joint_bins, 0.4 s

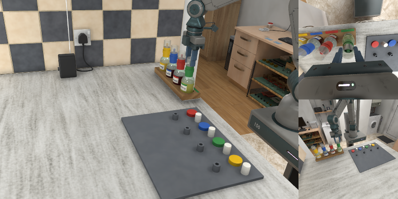R joints 31 14 -15 106 4 60 -48, 385 -315 174, 0 -1 -100, -1 100 -1, 35. Torso joints 545. Camera 961 712 603, -32 -82 -47, -94 33 6

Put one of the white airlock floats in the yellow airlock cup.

128 128 128 128 128 127 128 123 128
